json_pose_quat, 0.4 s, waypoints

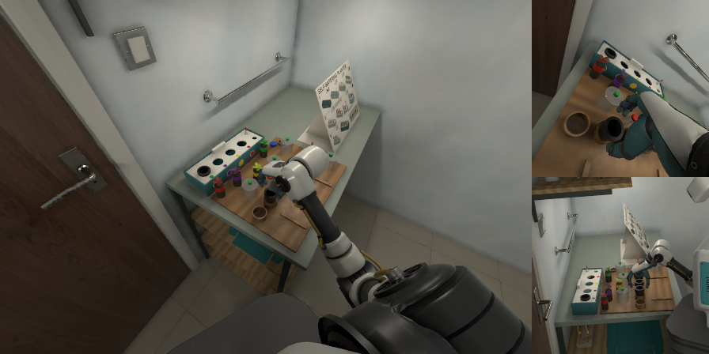R 454 -271 87, 3 0 -100, 97 25 3, 60, tips 15 9 124, 24 84 126, 7 84 125, -10 40 66, -21 39 60. Base. Head -28 45. Camera 87 -42 623, 59 -33 -74, -47 -88 2
{"arm": {"position": [0.454, -0.271, 0.087], "rotation": [0.010, 0.612, 0.791, 0.011], "gripper": 0.060, "thumb": [0.015, 0.009, 0.124], "index": [0.024, 0.084, 0.126], "middle": [0.007, 0.084, 0.125], "ring": [-0.010, 0.040, 0.066], "little": [-0.021, 0.039, 0.060]}, "base": [0.000, 0.000, 0.000], "head": [-0.489, 0.786]}

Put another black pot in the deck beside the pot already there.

{"arm": {"position": [0.454, -0.271, 0.077], "rotation": [0.011, 0.612, 0.790, 0.015], "gripper": 0.061, "index": [0.024, 0.085, 0.126]}}
